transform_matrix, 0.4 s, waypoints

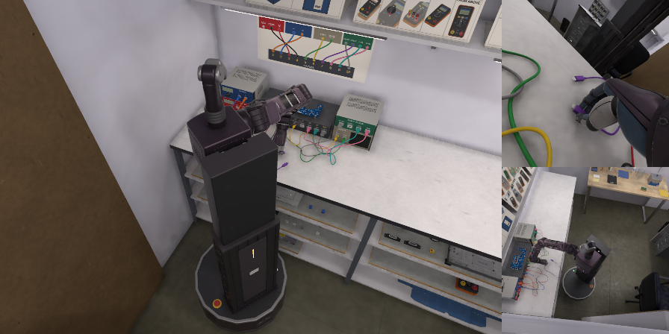R 241 -411 812, -7 3 -100, -67 74 7, 7, tips 13 31 103, 17 52 105, 3 51 105, -10 46 102, -23 48 92. Base. Camera -767 311 2125, 58 -31 -76, -50 -87 -3
matrix: -0.742 -0.666 -0.073 0.241 -0.669 0.743 0.028 -0.411 0.036 0.070 -0.997 0.812; gripper: 0.007; thumb: 0.013 0.031 0.103; index: 0.017 0.052 0.105; middle: 0.003 0.051 0.105; ring: -0.010 0.046 0.102; little: -0.023 0.048 0.092
base: 0.000 0.000 0.000

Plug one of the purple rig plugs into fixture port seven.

matrix: -0.754 -0.655 -0.049 0.243 -0.656 0.754 0.034 -0.412 0.015 0.058 -0.998 0.821; gripper: 0.000; thumb: 0.016 0.052 0.094; index: 0.017 0.039 0.100; middle: 0.004 0.043 0.102; little: -0.023 0.047 0.092
